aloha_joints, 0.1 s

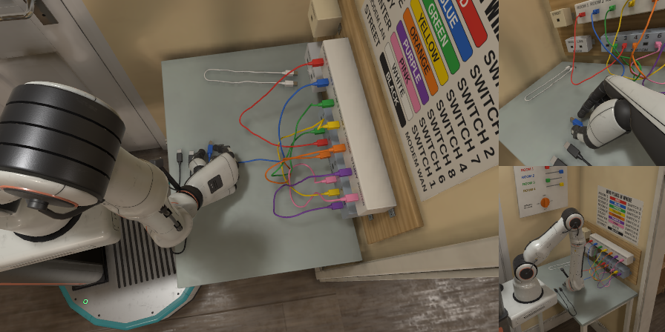R joints 24 42 143 -52 -65 72, 418 96 35, -8 69 -72, 100 9 -3, 8, tips 21 45 176, 22 88 179, 9 62 105, -14 57 94, -30 55 85. Torso joints 556. Camera 451 -270 920, 7 32 -95, 97 -24 -1
[0.415, 0.725, 2.499, -0.901, -1.133, 1.256, 0.06, 0.021, 0.045, 0.176, 0.022, 0.088, 0.179, 0.009, 0.062, 0.105, -0.014, 0.057, 0.094, -0.030, 0.055, 0.085, 0.556]

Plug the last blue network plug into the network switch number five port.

[0.407, 0.723, 2.500, -0.890, -1.133, 1.257, 0.06, 0.021, 0.045, 0.177, 0.022, 0.088, 0.179, 0.009, 0.062, 0.105, -0.014, 0.057, 0.094, -0.030, 0.056, 0.084, 0.556]
